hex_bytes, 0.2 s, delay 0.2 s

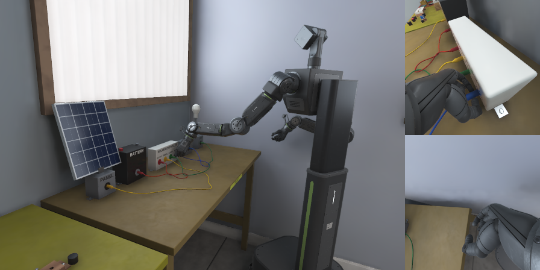R 493 351 1658, -90 43 -7, 27 68 68, 12, tips 14 22 90, 14 57 91, 5 37 62, -8 34 55, -18 32 50. L -138 443 1446, -28 88 39, 40 -26 88, 7, tips 15 -25 90, 15 -53 92, 5 -38 53, -9 -36 47, -19 -35 43. Base. Camera 477, 1 21 98, 100 -4 0

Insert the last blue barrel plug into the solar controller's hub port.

800800800800800800D7D8008008008008008008008008008008008008008008007F87FA7BE7E280B816D7B80080080080181480180080183880180D8257F47FF7FB800800800
